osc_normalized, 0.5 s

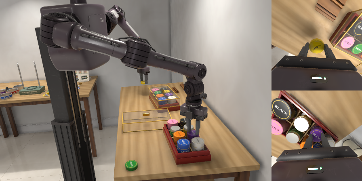R 544 -7 92, 0 0 -100, 91 -41 1, 30. L 151 644 116, 1 0 -100, 75 -66 0, 53. Base. Camera 566 -909 613, -28 90 -33, 96 28 -7

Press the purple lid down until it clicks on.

[-0.154, -0.121, 0.290, 0.009, 0.001, 0.021, -0.26, 0.448, -0.699, 0.037, -0.001, 0.003, -0.383, 0.22, 0.002, 0.000, 0.000]
